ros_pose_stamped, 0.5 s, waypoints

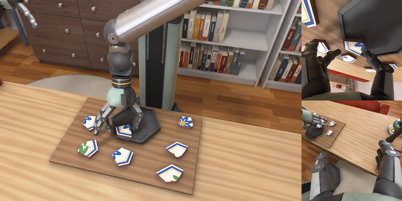R 460 -330 270, 61 46 -64, 60 -80 0, 126, tips 0 -75 145, 23 74 147, 0 74 147, -23 74 147. L 572 136 59, 36 11 -93, -55 83 -11, 59, tips 0 42 145, 23 -86 141, 0 -35 147, -23 -86 141. Base. Camera 1019 418 693, -66 -27 -70, -37 93 0
right_pose: {position: {x: 0.4602, y: -0.3301, z: 0.2703}, orientation: {x: -0.859, y: -0.287, z: -0.402, w: 0.134}}
right_gripper: {position: 0.1261}
right_thumb: {thumb_x: 0.0000, thumb_y: -0.0753, thumb_z: 0.1451}
right_index: {index_x: 0.0230, index_y: 0.0737, index_z: 0.1467}
right_middle: {middle_x: 0.0000, middle_y: 0.0737, middle_z: 0.1467}
right_ring: {ring_x: -0.0230, ring_y: 0.0737, ring_z: 0.1467}
left_pose: {position: {x: 0.5721, y: 0.1365, z: 0.0592}, orientation: {x: -0.291, y: 0.938, z: 0.000, w: 0.189}}
left_gripper: {position: 0.0593}
left_thumb: {thumb_x: 0.0000, thumb_y: 0.0420, thumb_z: 0.1452}
left_index: {index_x: 0.0230, index_y: -0.0857, index_z: 0.1410}
left_middle: {middle_x: 0.0000, middle_y: -0.0349, middle_z: 0.1467}
left_ring: {ring_x: -0.0230, ring_y: -0.0857, ring_z: 0.1410}
base: {forward: 0.0000, left: 0.0000, turn_left: 0.000}

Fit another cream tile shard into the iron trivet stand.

right_pose: {position: {x: 0.4603, y: -0.3304, z: 0.2702}, orientation: {x: -0.859, y: -0.288, z: -0.402, w: 0.134}}
right_index: {index_x: 0.0230, index_y: 0.0736, index_z: 0.1468}
right_middle: {middle_x: 0.0000, middle_y: 0.0736, middle_z: 0.1468}
right_ring: {ring_x: -0.0230, ring_y: 0.0736, ring_z: 0.1468}
left_pose: {position: {x: 0.5717, y: 0.0156, z: 0.0649}, orientation: {x: -0.144, y: 0.990, z: -0.002, w: 0.014}}
left_gripper: {position: 0.0776}
left_thumb: {thumb_x: 0.0000, thumb_y: 0.0484, thumb_z: 0.1453}
left_index: {index_x: 0.0230, index_y: -0.1029, index_z: 0.1289}
left_middle: {middle_x: 0.0000, middle_y: -0.0459, middle_z: 0.1467}
left_ring: {ring_x: -0.0230, ring_y: -0.1029, ring_z: 0.1289}
